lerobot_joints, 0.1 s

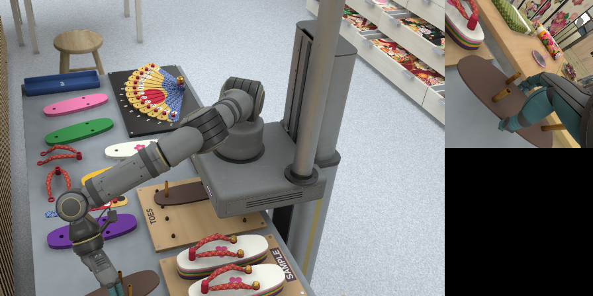R joints 124 -72 127 65 94 80 -115, 471 346 68, 0 2 -100, -30 95 2, 69, tips 13 1 105, 18 82 105, 3 82 105. Torso joints 589. Base. Camera 498 1061 984, -28 -75 -60, -95 31 5
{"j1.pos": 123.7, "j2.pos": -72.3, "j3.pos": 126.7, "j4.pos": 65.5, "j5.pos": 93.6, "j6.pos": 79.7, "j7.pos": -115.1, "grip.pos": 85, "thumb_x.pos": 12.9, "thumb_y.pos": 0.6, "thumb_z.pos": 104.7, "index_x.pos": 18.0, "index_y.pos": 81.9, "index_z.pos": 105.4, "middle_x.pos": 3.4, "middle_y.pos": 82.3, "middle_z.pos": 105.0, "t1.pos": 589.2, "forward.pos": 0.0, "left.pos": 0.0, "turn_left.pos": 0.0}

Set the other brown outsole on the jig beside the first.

{"j1.pos": 114.3, "j2.pos": -60.2, "j3.pos": 121.4, "j4.pos": 83.3, "j5.pos": 91.3, "j6.pos": 79.4, "j7.pos": -114.5, "grip.pos": 67, "thumb_x.pos": 12.4, "thumb_y.pos": 6.6, "thumb_z.pos": 104.5, "index_x.pos": 18.0, "index_y.pos": 79.3, "index_z.pos": 105.9, "middle_x.pos": 3.4, "middle_y.pos": 80.8, "middle_z.pos": 105.0, "t1.pos": 589.2, "forward.pos": 0.0, "left.pos": 0.0, "turn_left.pos": 0.0}
